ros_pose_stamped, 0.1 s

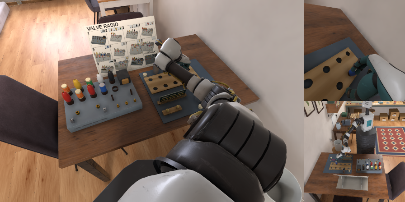R 359 -654 114, 0 0 -100, -15 -99 0, 43, tips 15 18 124, 24 76 126, 6 76 126, -10 40 66, -22 39 60. Base. Head -49 53. Camera 54 -62 698, 38 -45 -81, -75 -66 2
pose: {position: {x: 0.3590, y: -0.6543, z: 0.1143}, orientation: {x: -0.997, y: 0.077, z: 0.002, w: 0.001}}
gripper: {position: 0.0432}
thumb: {thumb_x: 0.0147, thumb_y: 0.0179, thumb_z: 0.1242}
index: {index_x: 0.0239, index_y: 0.0761, index_z: 0.1256}
middle: {middle_x: 0.0061, middle_y: 0.0760, middle_z: 0.1255}
ring: {ring_x: -0.0102, ring_y: 0.0399, ring_z: 0.0660}
little: {little_x: -0.0216, little_y: 0.0390, little_z: 0.0596}
base: {forward: 0.0000, left: 0.0000, turn_left: 0.000}
head: {pan: -0.852, tilt: 0.918}

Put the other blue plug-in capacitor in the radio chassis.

pose: {position: {x: 0.3327, y: -0.6941, z: 0.1072}, orientation: {x: -0.993, y: 0.119, z: 0.004, w: -0.002}}
gripper: {position: 0.0431}
thumb: {thumb_x: 0.0146, thumb_y: 0.0180, thumb_z: 0.1242}
index: {index_x: 0.0244, index_y: 0.0762, index_z: 0.1258}
middle: {middle_x: 0.0060, middle_y: 0.0768, middle_z: 0.1257}
ring: {ring_x: -0.0103, ring_y: 0.0403, ring_z: 0.0656}
little: {little_x: -0.0213, little_y: 0.0389, little_z: 0.0595}
base: {forward: 0.0001, left: 0.0001, turn_left: 0.000}
head: {pan: -0.853, tilt: 0.916}
